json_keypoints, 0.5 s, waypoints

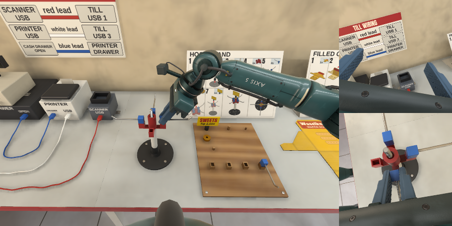R 480 19 189, 0 53 -85, 100 -2 -1, 15. L 387 362 446, 98 -18 -7, -19 -88 -44, 110. Base. Head 0 42. Camera 113 0 541, 74 0 -67, 0 -100 0
{"right": {"points": [480.0, -44.2, 290.9, 463.0, 19.5, 189.2, 497.8, 18.9, 188.9]}, "left": {"points": [269.5, 383.4, 454.3, 374.9, 304.9, 417.6, 399.6, 419.3, 474.2]}, "base": [0.0, 0.0, 0.000], "head": [0.001, 0.733]}

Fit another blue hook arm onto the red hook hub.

{"right": {"points": [487.8, -42.4, 289.1, 472.9, 19.6, 187.0, 492.9, 20.9, 186.9]}, "left": {"points": [269.6, 383.5, 454.1, 375.1, 305.0, 417.5, 399.8, 419.4, 474.1]}, "base": [-0.1, -0.1, 0.000], "head": [0.003, 0.731]}
